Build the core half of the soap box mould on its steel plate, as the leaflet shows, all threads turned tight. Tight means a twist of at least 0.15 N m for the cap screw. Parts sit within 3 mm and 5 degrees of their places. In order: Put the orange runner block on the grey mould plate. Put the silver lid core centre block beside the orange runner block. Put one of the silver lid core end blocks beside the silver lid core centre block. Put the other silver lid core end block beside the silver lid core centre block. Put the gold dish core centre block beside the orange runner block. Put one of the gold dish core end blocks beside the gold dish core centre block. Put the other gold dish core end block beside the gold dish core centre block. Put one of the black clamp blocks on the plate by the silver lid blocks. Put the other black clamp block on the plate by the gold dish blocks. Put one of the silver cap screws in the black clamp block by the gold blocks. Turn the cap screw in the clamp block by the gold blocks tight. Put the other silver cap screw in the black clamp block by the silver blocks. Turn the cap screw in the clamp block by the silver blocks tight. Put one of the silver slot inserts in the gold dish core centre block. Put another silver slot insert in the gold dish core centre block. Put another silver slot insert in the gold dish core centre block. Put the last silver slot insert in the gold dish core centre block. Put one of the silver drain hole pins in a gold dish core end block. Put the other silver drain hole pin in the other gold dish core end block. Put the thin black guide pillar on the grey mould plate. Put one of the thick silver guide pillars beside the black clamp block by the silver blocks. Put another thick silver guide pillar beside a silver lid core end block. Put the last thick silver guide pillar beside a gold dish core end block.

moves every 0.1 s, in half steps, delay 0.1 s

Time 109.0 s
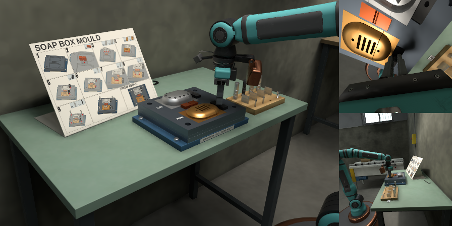C525 R546607505500600500524500597012

hold
hold
hold
R502496499501500502510
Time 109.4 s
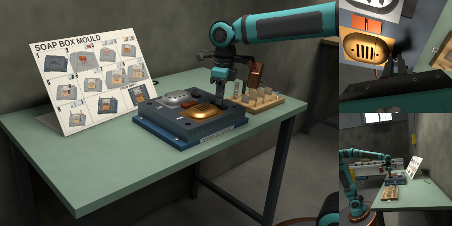C525 R546607506500600500539500592012

R502496499501500502505
R501496498
hold
R499498498500494500500
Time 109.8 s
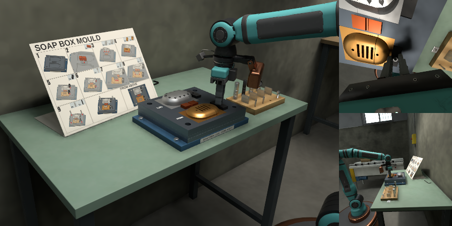C525 R546607506500600500539500592017

R502498499500454500500
R502498499500410500500
R502498499500374500500
R502498499500360500500
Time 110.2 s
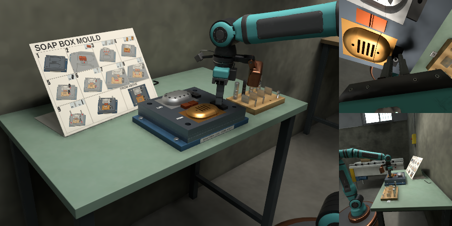C525 R546607505500600500520500598017

R502498499502354499500
R502498499502354499500
R501498498502354499500
R501498498500354500500
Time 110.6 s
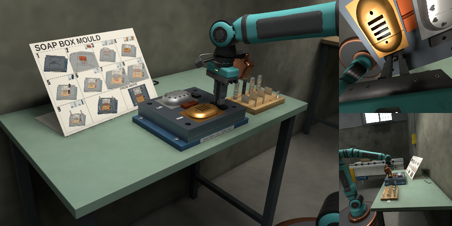C525 R546607506500600500442500582017

R501498498500354500500
R502498499500354500500
R502498499501354502500
R502498499501354502500
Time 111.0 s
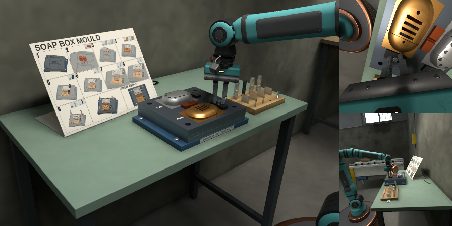C525 R546607505500600500401500512017

R502498499501354502500
R502498499502354499500
R502498499502354499500
R502498499500354500500
